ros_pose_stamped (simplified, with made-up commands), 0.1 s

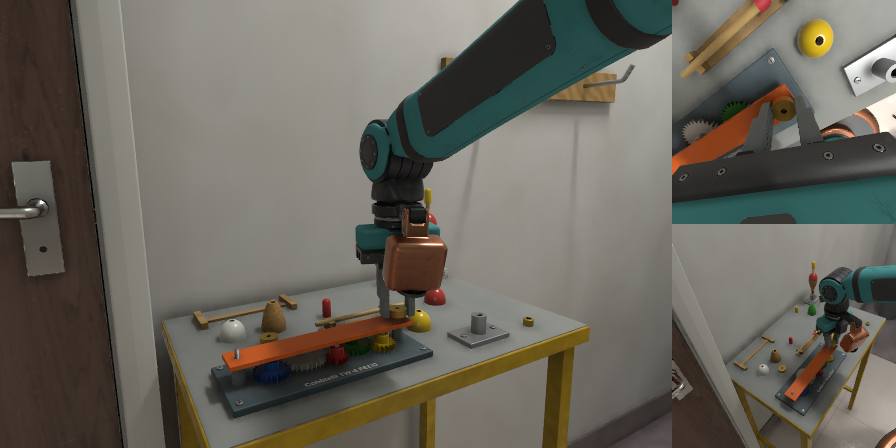R 523 242 59, 0 -1 -100, 19 -98 1, 26. Camera -78 287 289, 98 7 -17, 6 -100 -2
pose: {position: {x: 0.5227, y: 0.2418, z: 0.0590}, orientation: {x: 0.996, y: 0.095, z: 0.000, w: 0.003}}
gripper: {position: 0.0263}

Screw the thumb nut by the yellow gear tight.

pose: {position: {x: 0.5225, y: 0.2425, z: 0.0589}, orientation: {x: 0.997, y: 0.077, z: -0.001, w: 0.003}}
gripper: {position: 0.0002}
